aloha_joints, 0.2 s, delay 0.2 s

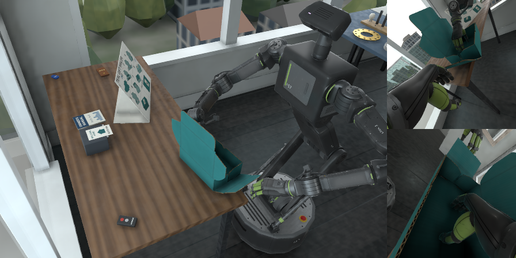R joints 51 21 -57 71 80 -66 -58, 518 -41 17, 7 1 -100, 1 100 1, 77, tips 16 0 124, 21 91 125, 4 92 125, -12 92 121, -27 93 108. L joints 87 79 -118 110 -53 17 121, 424 277 78, 16 -19 -97, -61 75 -25, 54, tips 15 -12 125, 21 -81 126, 4 -82 125, -13 -83 121, -27 -84 109. Torso joints 441. Base. Camera 1064 841 1134, -36 -66 -66, -89 45 3
[1.514, 1.374, -2.054, 1.912, -0.919, 0.294, 2.116, 0.57, 0.015, -0.012, 0.125, 0.021, -0.081, 0.126, 0.004, -0.082, 0.125, -0.013, -0.083, 0.121, -0.027, -0.084, 0.109, 0.883, 0.372, -0.994, 1.241, 1.391, -1.150, -1.021, 0.80, 0.016, 0.000, 0.124, 0.021, 0.091, 0.125, 0.004, 0.092, 0.125, -0.012, 0.092, 0.121, -0.027, 0.093, 0.108, 0.441, 0.000, 0.000, 0.000]

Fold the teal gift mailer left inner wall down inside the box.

[1.148, 1.217, -1.765, 1.753, -0.591, 0.328, 1.655, 0.57, 0.015, -0.011, 0.124, 0.021, -0.081, 0.126, 0.004, -0.082, 0.125, -0.013, -0.083, 0.121, -0.027, -0.084, 0.109, 0.869, 0.367, -1.001, 1.217, 1.389, -1.140, -1.044, 0.76, 0.015, 0.003, 0.124, 0.021, 0.092, 0.126, 0.004, 0.092, 0.125, -0.012, 0.092, 0.121, -0.028, 0.094, 0.107, 0.440, 0.000, 0.000, 0.000]
